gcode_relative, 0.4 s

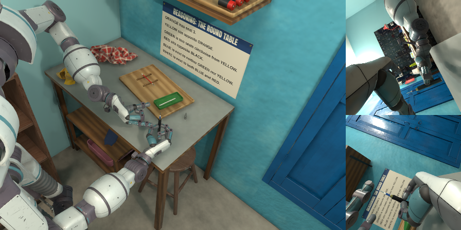R 570 193 105, 13 96 25, 99 -14 2, 0, tips 24 43 134, 27 68 136, 8 56 79. L 511 192 186, 99 -7 -9, 6 99 -9, 84, tips 21 13 152, 21 -128 153, 9 -54 93. Base. Camera 368 -681 1110, 20 67 -72, 98 -20 8

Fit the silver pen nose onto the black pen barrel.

T2 G91 G1 X24.8 Y11.7 Z15.8 A-1.5 B7.7 C5.4 S61.9
T2 M100 (thumb) 0.0 -15.5 1.2
T2 M100 (index) 0.2 13.9 0.9
